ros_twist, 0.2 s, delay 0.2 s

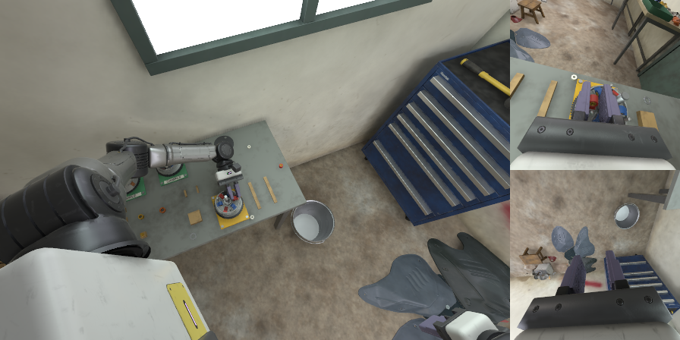R 400 -230 429, 0 0 -100, 16 99 1, 35. L 286 310 98, -27 -89 -38, -96 24 14, 17. Base. Head 54 65. Camera 195 49 899, 25 34 -91, 81 -58 0

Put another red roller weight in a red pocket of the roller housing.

right_twist: {linear: {x: 0.000, y: 0.000, z: 0.000}, angular: {x: 0.00, y: 0.00, z: 0.00}}
right_gripper: {position: 0.035}
left_twist: {linear: {x: -0.001, y: 0.002, z: -0.020}, angular: {x: 0.00, y: 0.00, z: 0.00}}
left_gripper: {position: 0.015}
cmd_vel: {linear: {x: 0.000, y: 0.000}, angular: {z: 0.00}}
head: {pan: 0.00, tilt: 0.00}
